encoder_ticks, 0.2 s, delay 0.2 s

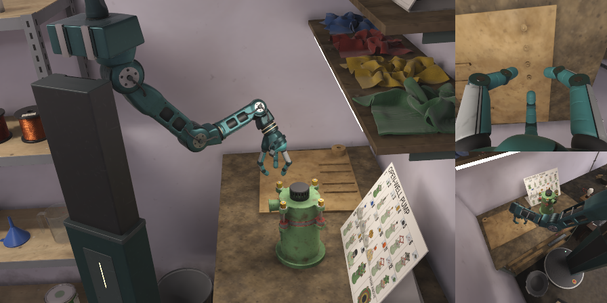R joints 29 30 71 -37 -87 -112, 479 -293 120, 1 0 -100, 17 99 0, 52, tips 0 -35 152, 29 17 153, -29 17 153. Torso joints 814. Base. Camera -928 -946 1041, 75 46 -47, 48 -87 -8
2373,2394,2860,1623,1057,778,52,0,-35,152,29,17,153,-29,17,153,814,0,0,2048

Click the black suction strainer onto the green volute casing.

2373,2400,2912,1623,1009,741,60,0,-39,152,33,19,153,-33,19,153,814,0,0,2048
